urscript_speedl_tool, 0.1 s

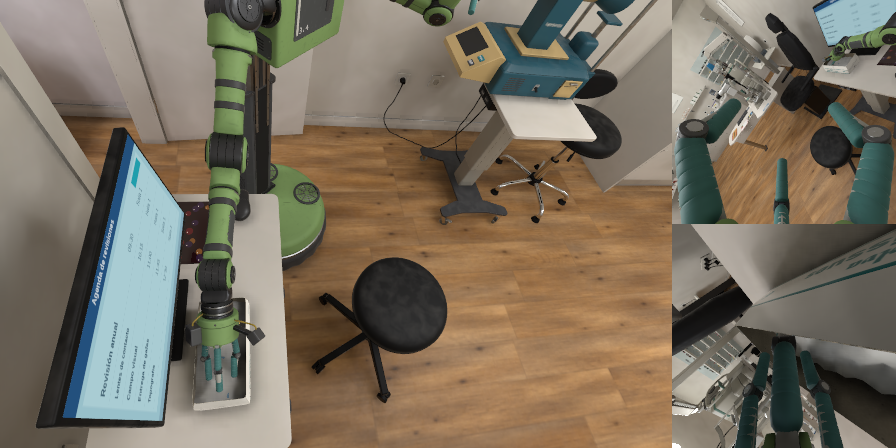R -104 845 111, 10 65 -76, -9 76 64, 47. L 316 318 789, -23 28 -93, -90 31 32, 102. Camera 1685, 15 84 52, 99 -17 0

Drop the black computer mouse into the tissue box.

speedl(in_tool([0.003, -0.064, -0.060, 0.00, 0.00, 0.00]), a=5) # right
rq_move(137) # right
speedl(in_tool([0.081, -0.036, -0.027, 0.00, 0.00, 0.00]), a=5) # left
rq_move(0) # left
